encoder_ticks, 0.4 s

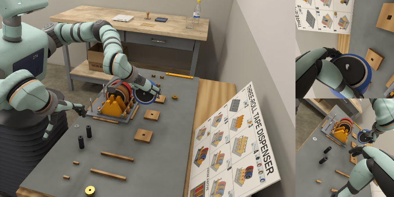R joints 77 98 -45 111 150 -80 -16, 475 -278 175, 0 0 -100, 32 95 -1, 81, tips 13 -27 94, 18 105 94, 3 106 95. L joints 122 20 -91 61 110 -124 90, 635 32 151, -11 65 -75, -99 -2 12, 81, tips 12 11 102, 19 -98 98, 4 -97 102. Torso joints 134. Base. Camera 820 -727 621, -18 82 -54, 97 25 5
2919,3162,1536,3308,3758,1136,1872,81,13,-27,94,18,105,94,3,106,95,3440,2276,1009,2742,3305,642,3077,81,12,11,102,19,-98,98,4,-97,102,134,0,0,2048

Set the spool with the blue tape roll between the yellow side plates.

2919,3162,1536,3309,3758,1137,1873,81,13,-27,94,18,105,94,3,106,95,3535,2252,921,2887,3496,519,3260,80,12,-2,105,18,-92,101,3,-88,103,134,0,0,2048
